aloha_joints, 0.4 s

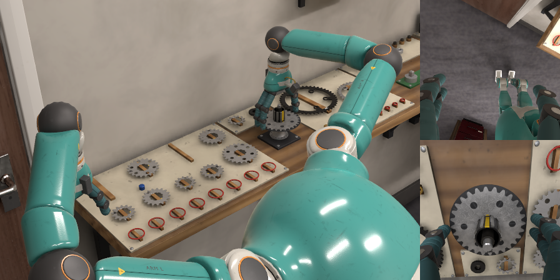R joints 115 121 -91 96 106 -88 -69, 380 -575 920, -1 2 -100, 38 93 1, 121, tips 0 -70 146, 12 68 146, -12 69 146. L joints 159 88 -94 110 -53 105 -33, 399 252 1105, 0 0 -100, 0 -100 0, 126, tips 0 75 145, 12 -74 147, -12 -74 147. Torso joints 370. Base. Camera -331 964 1913, 44 -72 -53, -87 -50 -5
[2.775, 1.536, -1.646, 1.919, -0.930, 1.838, -0.577, 1.00, 0.000, 0.075, 0.145, 0.012, -0.074, 0.147, -0.012, -0.074, 0.147, 2.007, 2.119, -1.582, 1.678, 1.858, -1.543, -1.200, 0.96, 0.000, -0.070, 0.146, 0.012, 0.068, 0.146, -0.012, 0.069, 0.146, 0.370, 0.000, 0.000, 0.000]

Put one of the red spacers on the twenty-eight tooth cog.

[2.775, 1.536, -1.646, 1.919, -0.930, 1.838, -0.577, 1.00, 0.000, 0.075, 0.145, 0.012, -0.074, 0.147, -0.012, -0.074, 0.147, 2.029, 2.114, -1.496, 1.652, 1.862, -1.651, -1.186, 0.88, 0.000, -0.061, 0.145, 0.012, 0.059, 0.146, -0.012, 0.060, 0.146, 0.370, 0.000, 0.000, 0.000]
